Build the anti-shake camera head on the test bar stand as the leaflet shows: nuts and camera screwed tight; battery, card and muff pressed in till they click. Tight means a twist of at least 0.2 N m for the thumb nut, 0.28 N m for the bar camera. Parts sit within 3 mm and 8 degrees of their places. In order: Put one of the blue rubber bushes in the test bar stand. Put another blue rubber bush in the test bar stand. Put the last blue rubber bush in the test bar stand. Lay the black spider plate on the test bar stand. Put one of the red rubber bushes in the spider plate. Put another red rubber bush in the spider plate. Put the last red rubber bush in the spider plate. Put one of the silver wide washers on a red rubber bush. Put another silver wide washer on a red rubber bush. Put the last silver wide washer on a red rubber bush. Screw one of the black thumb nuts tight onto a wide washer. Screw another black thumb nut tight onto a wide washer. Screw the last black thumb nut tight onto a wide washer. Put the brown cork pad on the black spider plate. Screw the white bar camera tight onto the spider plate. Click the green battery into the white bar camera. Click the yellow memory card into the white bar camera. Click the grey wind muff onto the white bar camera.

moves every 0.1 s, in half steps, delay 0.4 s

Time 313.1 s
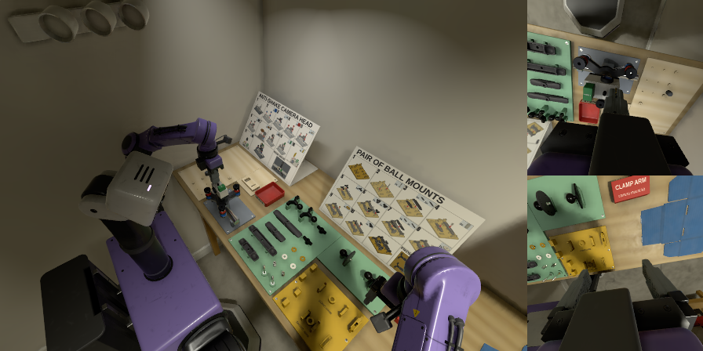C545 R565648288500600500561500421094e524630225 L451662408500600500438500579001e377638433

L500498500
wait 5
L500498500500500500514
L500498500500502500511
hold
L500500498
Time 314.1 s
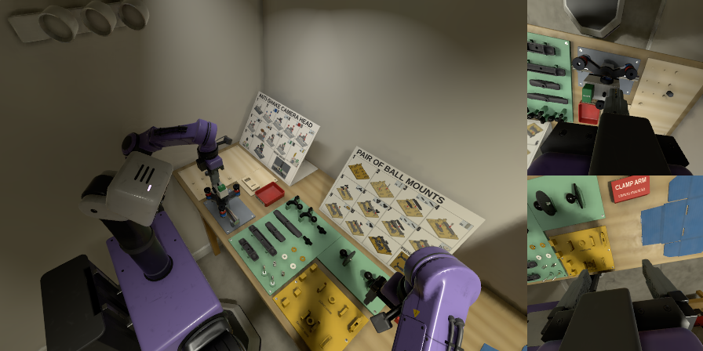C545 R565648288500600500561500421094e523630225 L451662408500600500438500579001e377639433

L498488500500496500500
L498468504500490500500
L493458512500480500500
L491470522500468500500
L487486527500458500517
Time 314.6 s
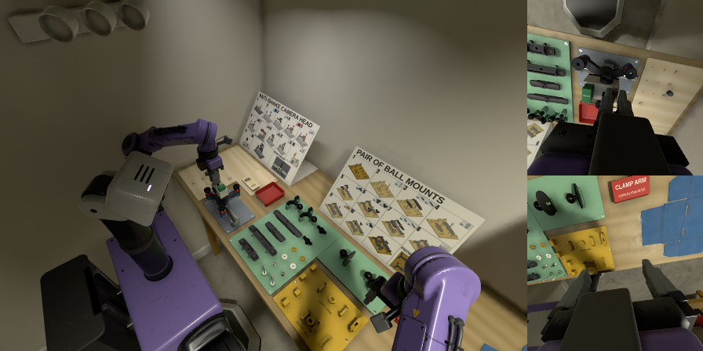C545 R565648288500600500561500421094e524630225 L451662409500600500439500579012e377639433

L485498531500454500500
L485502531500452500500
L487504531500452500500
L487506529500452500500
L487510531502452500500
